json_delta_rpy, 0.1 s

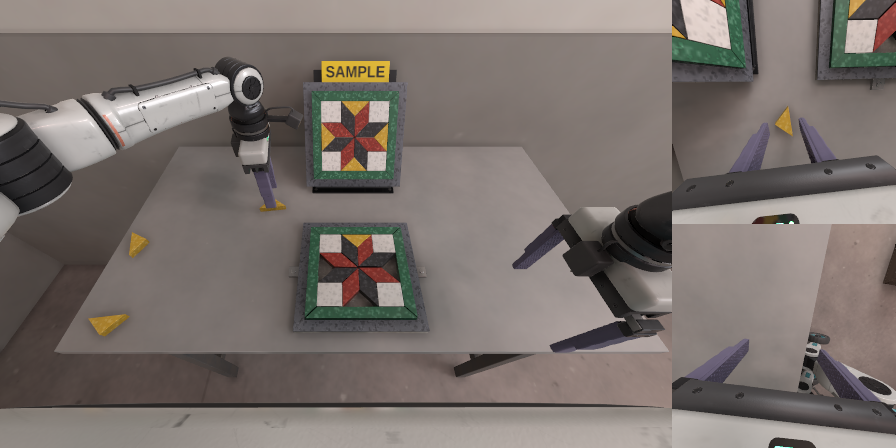R 300 -340 86, 0 0 -100, -100 0 0, 128. L 584 159 50, -1 0 -100, -99 -12 1, 55. Base. Head 0 53. Camera 145 0 500, 61 0 -79, 0 -100 0

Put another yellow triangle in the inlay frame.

{"left": {"position": {"x": 0.2, "y": 0.3, "z": -0.5}}}
